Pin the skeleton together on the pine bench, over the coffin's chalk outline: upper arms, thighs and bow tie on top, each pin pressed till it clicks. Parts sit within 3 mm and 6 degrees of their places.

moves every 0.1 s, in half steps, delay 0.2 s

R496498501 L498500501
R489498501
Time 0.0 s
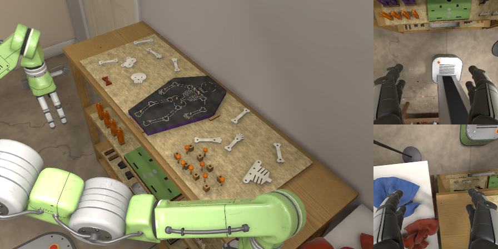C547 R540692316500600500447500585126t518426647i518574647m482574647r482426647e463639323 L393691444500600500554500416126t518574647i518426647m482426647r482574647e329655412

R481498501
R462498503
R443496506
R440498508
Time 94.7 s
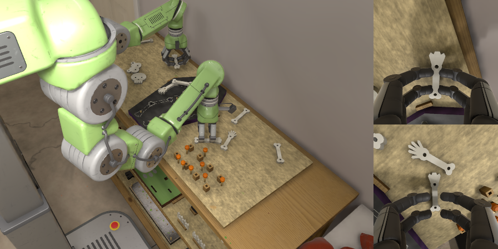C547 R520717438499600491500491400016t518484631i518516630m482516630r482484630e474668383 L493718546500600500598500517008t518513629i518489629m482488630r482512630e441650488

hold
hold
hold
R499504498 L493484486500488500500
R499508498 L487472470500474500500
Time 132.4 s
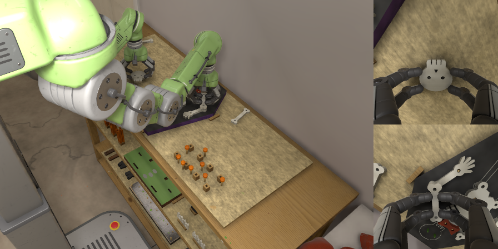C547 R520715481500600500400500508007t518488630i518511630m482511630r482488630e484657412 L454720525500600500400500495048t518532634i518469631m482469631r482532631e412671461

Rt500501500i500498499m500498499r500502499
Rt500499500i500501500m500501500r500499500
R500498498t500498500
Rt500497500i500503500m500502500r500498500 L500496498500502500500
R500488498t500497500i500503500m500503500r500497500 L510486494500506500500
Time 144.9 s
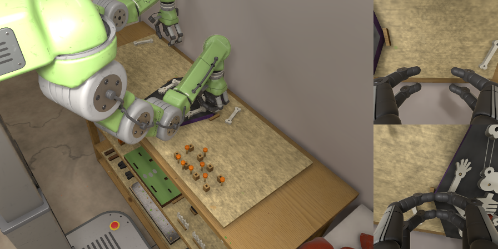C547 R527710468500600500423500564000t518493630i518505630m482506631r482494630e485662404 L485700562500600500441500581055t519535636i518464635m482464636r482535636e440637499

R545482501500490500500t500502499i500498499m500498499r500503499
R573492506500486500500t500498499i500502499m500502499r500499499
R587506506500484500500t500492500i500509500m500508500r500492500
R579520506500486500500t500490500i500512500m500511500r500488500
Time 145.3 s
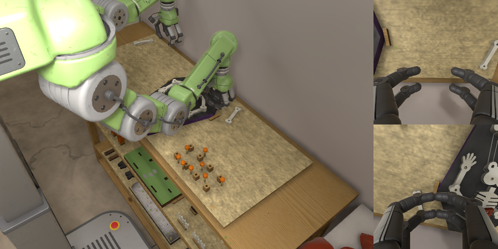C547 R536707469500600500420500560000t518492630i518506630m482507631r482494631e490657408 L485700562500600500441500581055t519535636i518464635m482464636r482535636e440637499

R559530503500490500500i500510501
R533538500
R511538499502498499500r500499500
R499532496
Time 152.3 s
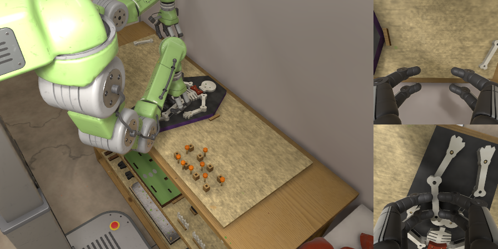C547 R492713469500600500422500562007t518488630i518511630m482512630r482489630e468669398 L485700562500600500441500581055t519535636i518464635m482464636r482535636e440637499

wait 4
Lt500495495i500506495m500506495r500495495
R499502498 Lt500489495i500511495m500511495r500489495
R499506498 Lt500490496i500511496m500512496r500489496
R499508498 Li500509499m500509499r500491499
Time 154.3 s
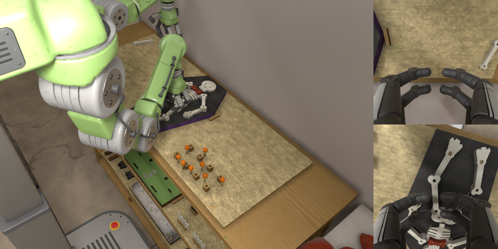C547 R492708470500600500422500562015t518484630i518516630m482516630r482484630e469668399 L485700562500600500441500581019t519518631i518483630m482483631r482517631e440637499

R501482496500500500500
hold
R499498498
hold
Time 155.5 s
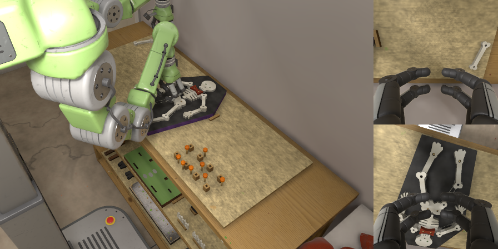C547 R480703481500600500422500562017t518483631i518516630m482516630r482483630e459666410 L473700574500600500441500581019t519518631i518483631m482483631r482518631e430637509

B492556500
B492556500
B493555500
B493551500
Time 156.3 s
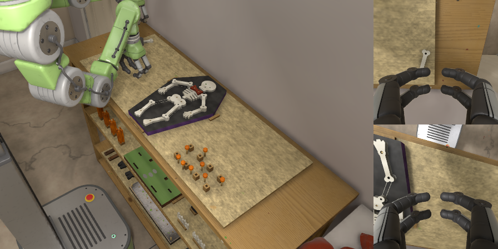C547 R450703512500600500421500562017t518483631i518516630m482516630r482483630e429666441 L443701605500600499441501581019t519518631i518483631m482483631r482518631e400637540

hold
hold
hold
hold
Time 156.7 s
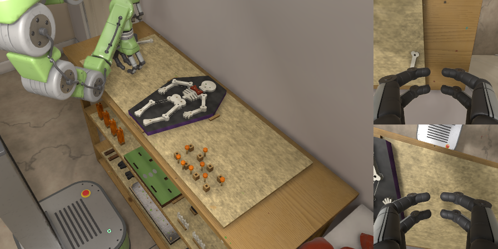C547 R449703514500600500421500562017t518483631i518516630m482516630r482483630e426666444 L442700607500600500441500581019t519518631i518483631m482483631r482518631e397637543

hold
hold
hold
hold
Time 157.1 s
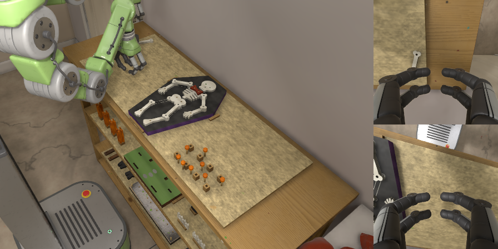C547 R449703514500600500422500562017t518483631i518516630m482516630r482483630e426666444 L441700606500600500441500581019t519518631i518483631m482483631r482518631e397637543

hold
hold
hold
L497498497
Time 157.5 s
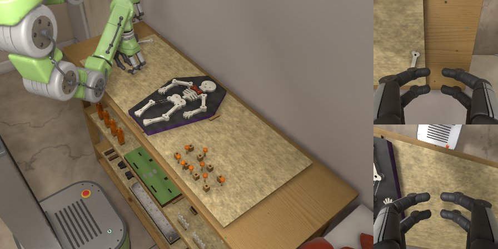C547 R449703514500600500422500562017t518483631i518516630m482516630r482483630e426666444 L442700606500600500441500581019t519518631i518483631m482483631r482518631e397637543

hold
hold
hold
hold
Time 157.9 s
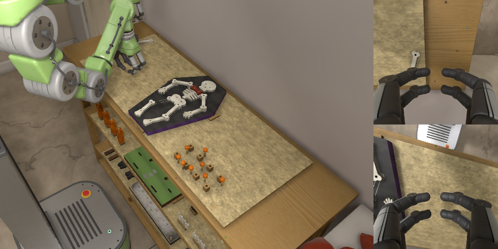C547 R449703514500600500422500562017t518483631i518516630m482516630r482483630e426666444 L441700607500600500441500581019t519518631i518483631m482483631r482518631e397637543

Ri500501501m500501501r500500501
Rt500494507i500507507m500507507r500494507
R499498498t500478515i500524516m500525516r500476516
Rt500459516i500544516m500544516r500456516
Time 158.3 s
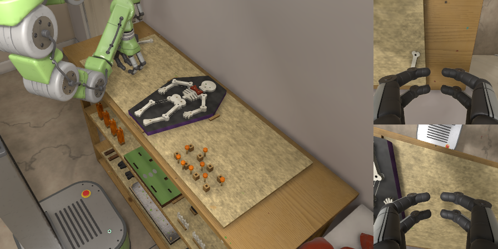C547 R449703514500600500422500562025t518479635i518521635m482520635r482479635e426666444 L442700606500600500441500581019t519518631i518483631m482483631r482518631e397637543

Rt500454508i500548508m500548508r500452508
Rt500468501
Rt500483498i500516498m500516498r500484498
Rr500495498
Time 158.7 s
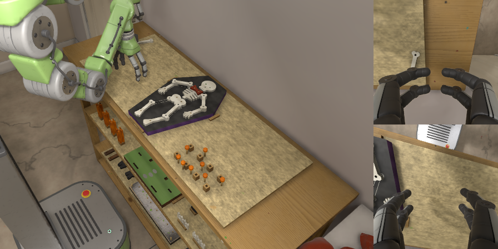C547 R449703514500600500422500562125t518430648i518571648m482571648r482429648e426666444 L441700606500600500441500581019t519518631i518483631m482483631r482518631e397637543

hold
Rt500506500i500497500m500497500r500502500 L500498494
Rt500513500i500491500m500491500r500508500 L507506487500506500500
Ri500489499m500489499r500512500 L517518475500512500500
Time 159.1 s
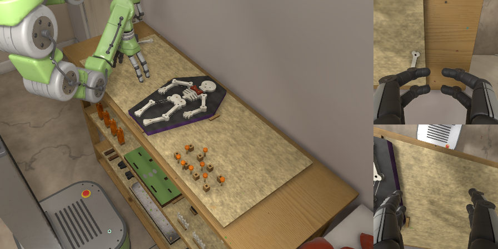C547 R449703514500600500422500562125t518430647i518572647m482572647r482428647e426666444 L442701606500600500441500581019t519518631i518483631m482483631r482518631e397637543

Rt500509499i500490499m500490499r500511499 L532536456500524500500
Rt500506499i500490499m500490499r500510499 L543550443502532500500
Rt500505500i500489500m500488500r500511500 L546556441502532500500
Rt500504500i500488500m500488500r500512500 L538554448500526500500
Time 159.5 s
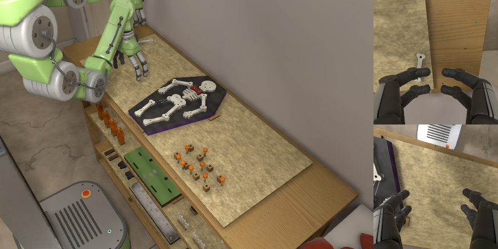C547 R449703514500600500422500562101t518442647i518559647m482559647r482441646e426666444 L448708599500600500454500589019t519518631i518483631m482483631r482518631e399640539

Rt500505500i500488500m500487500r500513500 L523544465500518498500
Rt500507500i500488500m500488500r500512500 L511530482500510498500
Rt500508500i500488500m500488500r500512500 L502514492
Rt500509500i500488500m500488500r500512500 L499504496
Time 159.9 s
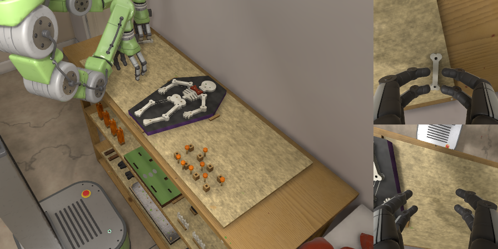C547 R449703514500600500422500562080t518448647i518544647m482544646r482456646e426666444 L453717592500600500467500594019t519518631i518483631m482483631r482518631e402643535

Rt500509500i500488500m500488500r500512500
Rt500509500i500488500m500488500r500512500
Rt500510500i500488500m500488500r500512500
Rt500512500i500489500m500494500r500507500
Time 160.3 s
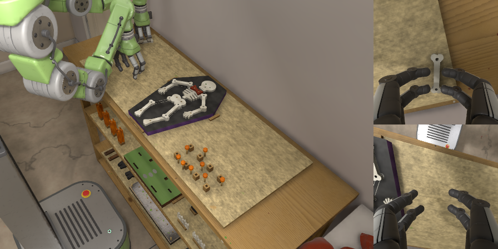C547 R449703514500600500422500562054t518460647i518530647m482529647r482471647e426666444 L454718592500600500467500595019t519518631i518483631m482483631r482518631e402643535

Rt500512500i500495500m500495500r500505500
Rt500512500i500496500m500496500r500504500
Rt500502499i500496499m500496499r500504499
Rt500504498i500490497m500490497r500510497 L499496498
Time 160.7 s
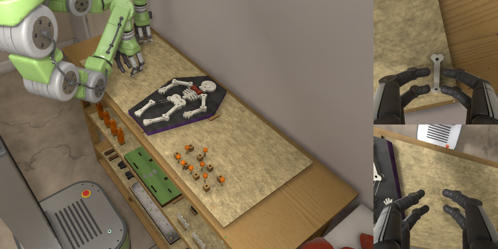C547 R449703514500600500422500562030t518475647i518521647m482521647r482479647e426666444 L454718592500600500467500594019t519518631i518483631m482483631r482518631e402643535

Rt500504500i500500501m500499500r500501500
Rt500504500i500498500m500498500r500502500
Rt500506499i500494498m500494498r500506498 L497498497
Rt500501501i500503500m500503501r500497501
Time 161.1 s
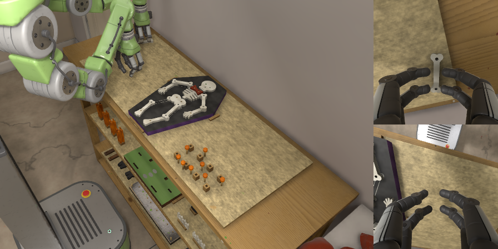C547 R449703514500600500422500562021t518479646i518517646m482517646r482484646e426666444 L454718592500600500467500594019t519518631i518483631m482483631r482518631e402643536

hold
hold
hold
hold
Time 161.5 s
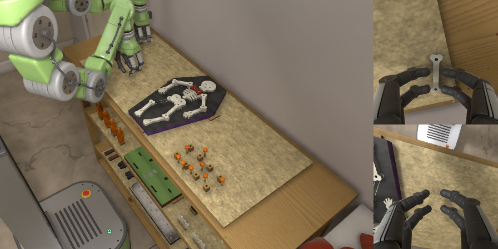C547 R449703514500600500422500562022t518481647i518518646m482519646r482482646e426666444 L453718592500600500467500594019t519518631i518483631m482483631r482518631e402643536

L499502496
L499508496
L499514498
L499516498t500496500i500503500m500503500r500497500
L499512498t500494500i500505500m500505500r500495500
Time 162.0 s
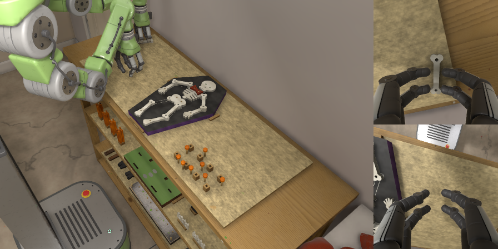C547 R449703514500600500422500562022t518480647i518519646m482519647r482481647e426666444 L453720592500600500467500595019t519518631i518483631m482483631r482518631e402642536

L499504496i500505500m500505500r500495500
Lt500496500i500505500m500505500r500495500
L499498496t500497500i500505500m500505500r500495500
Lt500502500i500500499m500505500r500495500
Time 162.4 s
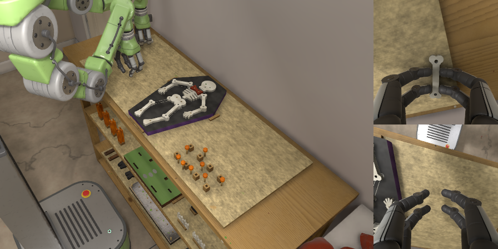C547 R449703514500600500422500562023t518480647i518519646m482519647r482481647e426666444 L454722592500600500467500595008t519512631i518487631m482488631r482513631e402642536

Lt500500498i500503498m500503498r500497498
Lt500498497i500505496m500505496r500495496
Lt500497498i500505497r500494496
Li500506497m500506496
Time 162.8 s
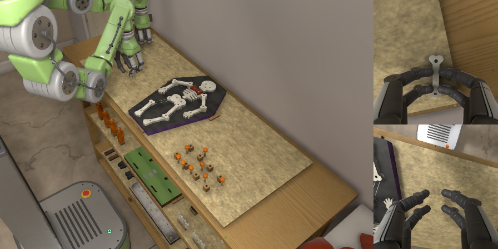C547 R449703514500600500422500562023t518480647i518519646m482519647r482481647e426666444 L454722592500600500467500594007t519512630i518489630m482489631r482512631e403642537

Lt500497498m500507496r500493496
Lt500496498i500507497m500508496r500492496
Li500508496
R501498496
R508498485500498500500 L497498495
R519498472500494500500 L497496495
R537500452500490500500e507492465 L497492495e502500500
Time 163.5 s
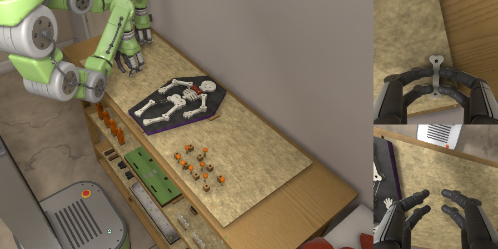C547 R450703512500600500421500561023t518480647i518519646m482519647r482481647e426666444 L454722592500600500467500594007t519512630i518489630m482489631r482512631e403642536

R552500433500486500500 L499486498e500498500
R560500418500482500500e505498470 L499476498e500498500
R563500415500482500500 L497472495
R565500415500482498500 L499468496
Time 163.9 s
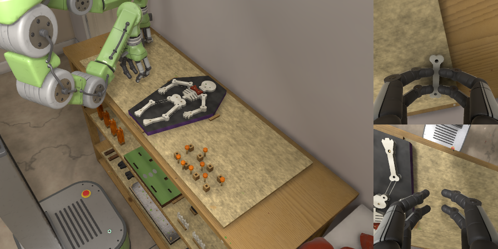C547 R461703499499600500415499552023t518480647i518519646m482519647r482481647e428666435 L454719592500600500467500595007t519512630i518489630m482489631r482512631e402643536

R565500413500480498500 L499466496
R565500415498480500500 L501464490
R565500415498482500500 L503468480
R567500414498482500500 L505474462
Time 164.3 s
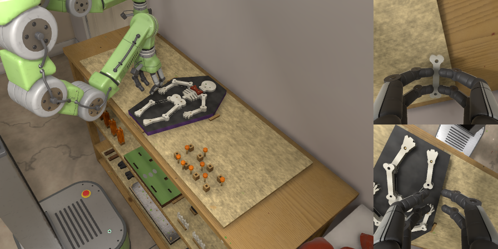C547 R474703481499600500408499540023t518480647i518519646m482519647r482481647e429667425 L454713591500600500467500594007t519512630i518489630m482489631r482512631e401644535

R567500416500482498500 L509480449
R565500415500480498500 L513488431
R565500415499480498500 L516494420
R565500415498482500500 L518496412
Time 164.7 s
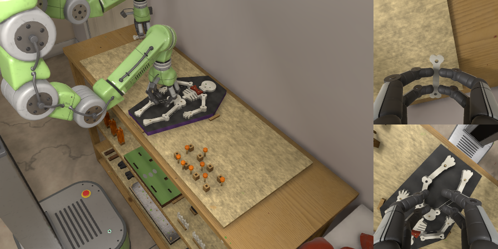C547 R488704464499600501404499527023t518480647i518519646m482519647r482481647e430666419 L456709580500600500467500594007t519512630i518489630m482489631r482512631e400650528

R565502415498482500500 L521498410
R565500415499482498500 L521500408
R564500417499482498500 L519498408
R565498415499482498500 L520498406
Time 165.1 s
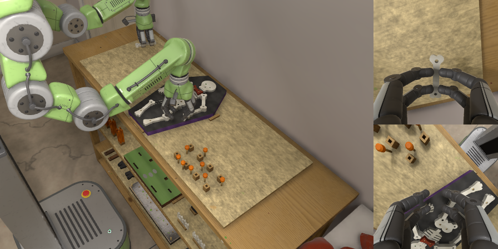C547 R502704447499600500401499514023t518480647i518519646m482519647r482481647e435664416 L461709561500600501467499594007t519512630i518489630m482489631r482512631e399656517

R562498417500480498500 L520498406
R558502424500482498500 L519498408
R550504434498486500500 L519498410
R535508453498490500500 L519500410498498500500
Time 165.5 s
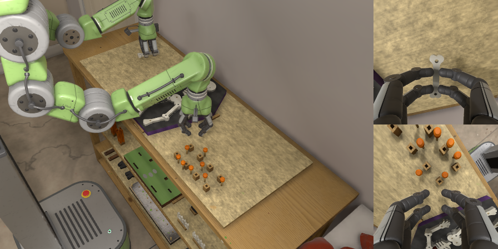C547 R514705432500600501400500502023t518480647i518519646m482519647r482481647e442662412 L465709544500600501467499594007t519512630i518489630m482489631r482512631e398660508

R519510474499494498500 L519500410
R506508491 L519500410
R499504498 L519498408
L519498408
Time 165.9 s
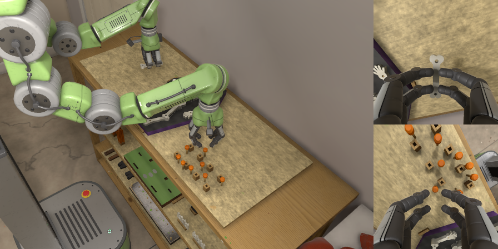C547 R520707425500600500400500497023t518480647i518519646m482519647r482481647e445662411 L469709525500600501466500594007t519512630i518489630m482489631r482512631e398662500

L519498410
L519498410
L519498410
L518498414
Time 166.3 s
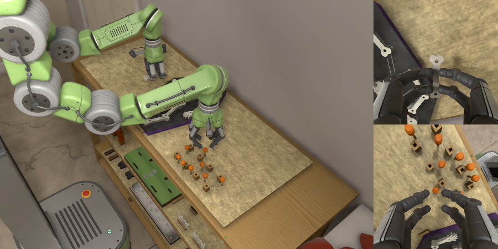C547 R519707425500600500400500497023t518480647i518519646m482519647r482481647e445662411 L474709504500600501466499594007t519512630i518489630m482489631r482512631e400663493

L517500418
L514502427
L511506441
L506508460500498500500
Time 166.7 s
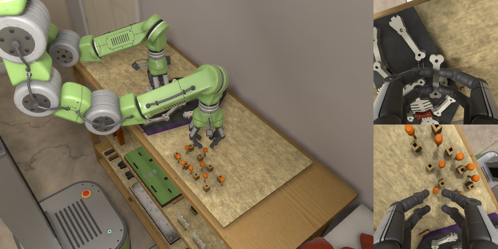C547 R519707425500600500400500497023t518480647i518519646m482519647r482481647e445662411 L478709489500600501466499594007t519512630i518489630m482489631r482512631e402662486

L502512476
L501510490
L499510498
L498506501
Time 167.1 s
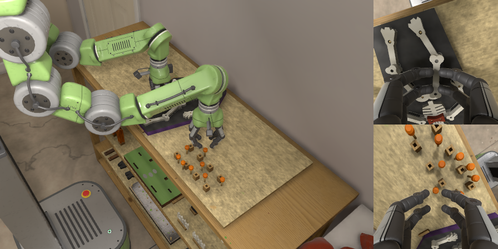C547 R519707425500600500400500497023t518480647i518519646m482519647r482481647e445662411 L479712483500600501465499594007t519512630i518489630m482489631r482512631e403662484

L496502501
L496500499
hold
Lt500495496m500507496
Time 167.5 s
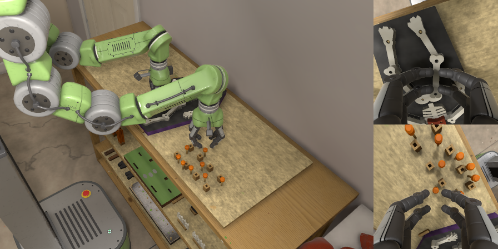C547 R519707425500600500400500497023t518480647i518519646m482519647r482481647e445662411 L479713483500600501465499594007t519512630i518489630m482489631r482512631e403662484

hold
hold
L498498501
R495498503 L497498503
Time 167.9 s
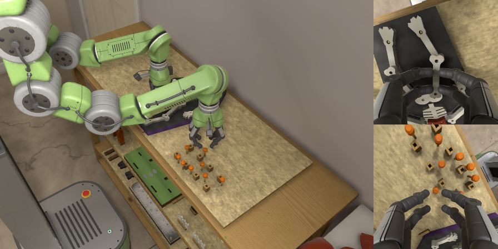C547 R519707425500600500400500497023t518480647i518519646m482519647r482481647e445662411 L479713483500600501465499594007t519512630i518489630m482489631r482512631e403662484

R495498505 L497498505
hold
L498500501
hold
hold
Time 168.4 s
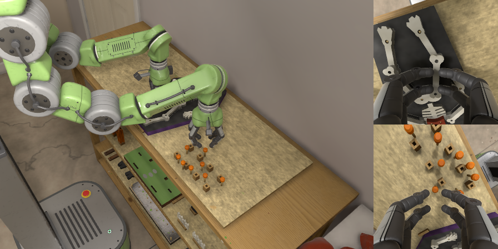C547 R519707426500600500400500497023t518480647i518519646m482519647r482481647e445662411 L479713484500600501465499594007t519512630i518489630m482489631r482512631e403662484

hold
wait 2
R498504500
R498512500 L498500501
R498520501 L498506501
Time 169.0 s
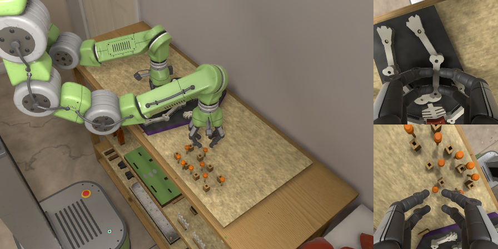C547 R519708426500600500400500497023t518480647i518519646m482519647r482481647e445662411 L479713484500600501465499594007t519512630i518489630m482489631r482512631e403662484

R498524501t500504500i500498500m500497500r500503500 L498510501
R498518501t500506500i500496500m500495500r500505500 L496508501
R498510500t500506500m500495500r500505500 L496504501t500496498i500506497m500505498r500494497
Rt500506500i500496500m500495500r500505500 Lt500499499i500502499m500502499r500498499
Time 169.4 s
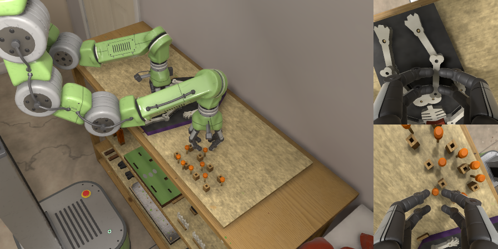C547 R519712426500600500400500497016t518485647i518517646m482516647r482484647e445664411 L479715484500600501465499594007t519512630i518489630m482489631r482512631e403662484

Rt500506500i500496500m500495500r500505500 Lt500501500i500499500m500499500r500501500
Rt500501499i500501500m500495500r500505500 L498498500t500502500
Rm500495500r500505500 Lt500503500i500497500m500497500r500503500
R498488501m500495500r500505500 Lt500503500i500496500m500495500r500504500
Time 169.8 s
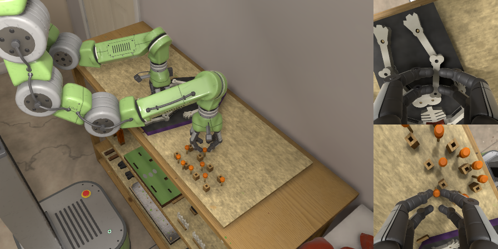C547 R519712426500600500400500497013t518488647i518517647m482511647r482490647e444664411 L479715484500600501465499594009t519513630i518488630m482488631r482513631e403662484

R498478501i500499500m500495500r500505500 Lm500496500
Rt500502500i500496499m500497499r500503499 Lt500501501i500498501
R496492499t500505498i500491497m500494496r500507496
Rt500508496i500488495m500490494r500510494
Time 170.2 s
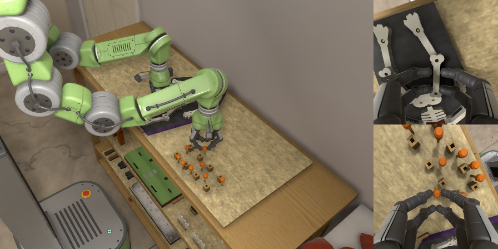C547 R519710426500600500400500497012t518488647i518516647m482507647r482493647e445663411 L479715484500600501465499594015t519516630i518485630m482484631r482516631e403662484

Rt500506497i500492497m500493496r500507496
R498496501t500507498i500491498m500492497r500508497 L498496501
R498488501i500491497 L498488501
R498478501 L495480503
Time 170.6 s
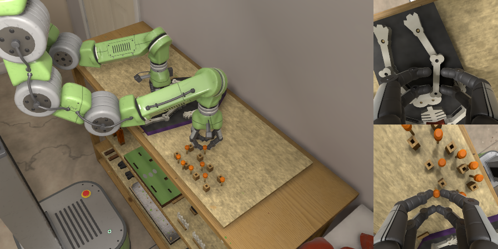C547 R519710426500600500400500497010t518489646i518515646m482506645r482494645e445663411 L479715484500600501465499594015t519516631i518484631m482484631r482516631e403662484

R499464506t500507497i500490496m500491496r500508496 L487468511
R497456514r500509496 L478462523t500502500i500498500m500498500r500502500
R497458536 L463466546t500508500i500492500m500492500r500508500
R495470559m500490496 L450474568t500513500i500487500m500487500r500513500
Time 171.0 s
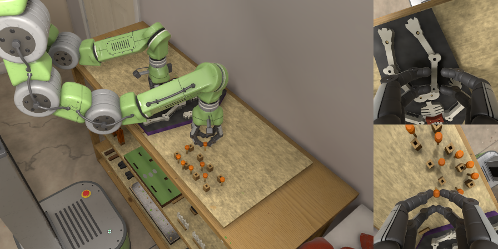C547 R519702428500600500400500497010t518489646i518515646m482506646r482495646e446661412 L477708487500600501465500594018t519517631i518483631m482483631r482517631e402662485

R497482584i500489496 L439480579t500514502i500485501m500486501r500514501
R497492600t500508496m500490495r500510495 L435484585t500509501m500490501r500510501
R498498607 L434488589
R498498607t500509496i500487495m500489494r500511494 L434488589
